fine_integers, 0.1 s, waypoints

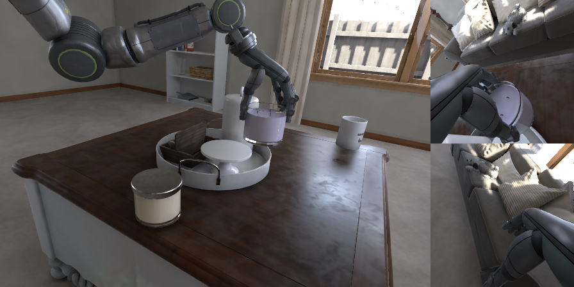R 567 -451 798, 0 0 -100, 100 0 0, 114, tips 18 -13 147, 25 124 148, 5 125 149, -15 125 145, -33 123 122. L 664 422 710, 0 0 -100, -98 17 0, 94, tips 18 -2 150, 26 -113 149, 5 -113 149, -15 -108 145, -32 -110 129. Camera 391 -140 871, 24 90 -38, 97 -23 6
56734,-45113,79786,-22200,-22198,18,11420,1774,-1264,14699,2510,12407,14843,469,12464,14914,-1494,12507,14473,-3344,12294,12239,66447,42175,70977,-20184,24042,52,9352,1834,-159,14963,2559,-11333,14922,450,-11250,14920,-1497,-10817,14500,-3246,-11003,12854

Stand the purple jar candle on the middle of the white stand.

56734,-45124,79789,-22211,-22208,16,11420,1774,-1264,14699,2510,12406,14843,469,12463,14914,-1494,12507,14473,-3344,12294,12240,62320,49854,70604,-20248,24006,62,7921,1919,-3528,14940,2446,-8797,15026,484,-9829,14827,-1493,-10835,14500,-3233,-11020,12878
